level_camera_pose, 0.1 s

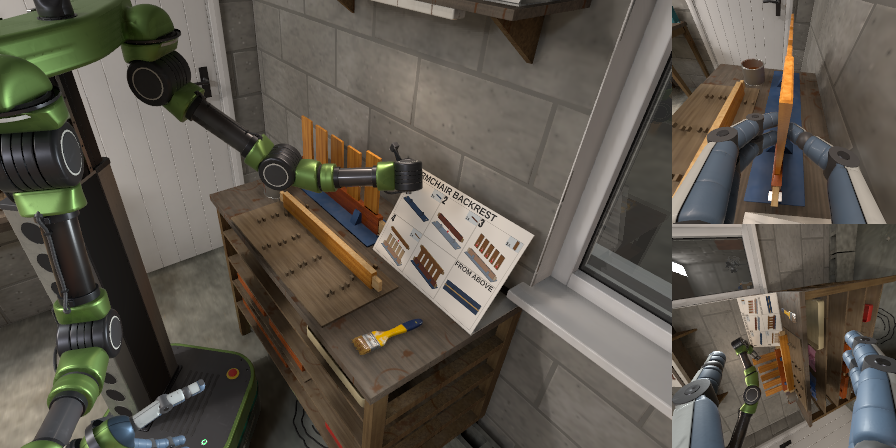R -246 683 398, 75 35 56, -32 93 -16, 126, tips 0 -75 146, 12 74 147, -12 74 147. L 133 669 1198, -50 47 73, 82 1 57, 3, tips 0 9 145, 12 -11 146, -12 -11 147. Base. Camera 901, 0 59 81, 100 0 0
R439671350575535556468593484126t500500500i500500500m500500500 L533667550450547573582501557003t500500500i500500500m500500500 B500500500

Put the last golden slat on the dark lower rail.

L533669550450547573583501556000t500477488i500519491m500519491
